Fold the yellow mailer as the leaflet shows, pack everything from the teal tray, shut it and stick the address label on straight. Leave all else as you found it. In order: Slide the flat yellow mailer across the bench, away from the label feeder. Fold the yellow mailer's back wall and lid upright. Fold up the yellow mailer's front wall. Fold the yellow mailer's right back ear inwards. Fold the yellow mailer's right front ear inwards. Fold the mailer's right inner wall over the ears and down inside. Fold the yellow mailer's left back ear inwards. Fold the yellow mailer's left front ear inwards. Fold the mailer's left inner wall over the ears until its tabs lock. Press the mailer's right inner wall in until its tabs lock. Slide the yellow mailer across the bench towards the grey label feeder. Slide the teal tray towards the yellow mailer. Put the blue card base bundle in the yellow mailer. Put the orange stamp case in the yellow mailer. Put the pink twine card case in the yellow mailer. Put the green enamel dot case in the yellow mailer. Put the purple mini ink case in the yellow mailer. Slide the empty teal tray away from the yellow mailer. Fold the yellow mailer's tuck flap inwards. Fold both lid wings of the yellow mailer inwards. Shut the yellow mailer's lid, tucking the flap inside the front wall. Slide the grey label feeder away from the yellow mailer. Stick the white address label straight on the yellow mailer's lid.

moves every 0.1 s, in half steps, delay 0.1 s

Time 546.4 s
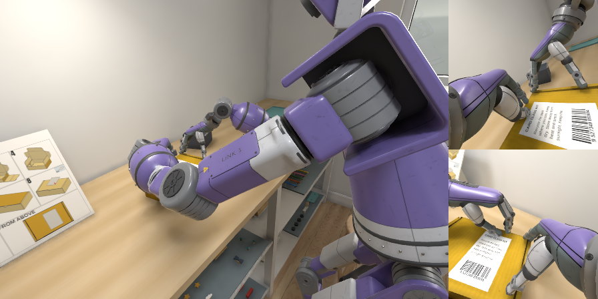C527 R464611456482594471414499551096t515488623i520602625m505606625r487607622e565592453 L445610447514588546513544411008t514464624i521442625m504442625r487441621e481572343

R501528498m499501500
R501526498
Rm497501501 Lt497508501
hold
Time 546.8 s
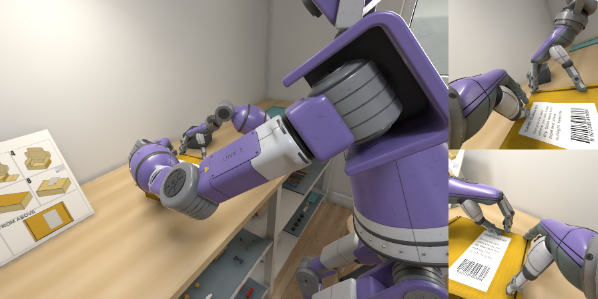C527 R464612457479594472414496552096t515488623i520602625m506606624r487607622e566592453 L446610447514588546513544411007t514464625i521442625m504442625r487441621e481572344

Rm496502502
Lt497509502
Rm496502502 Lt498509502
Rm496502502
R501526498m495502502
hold
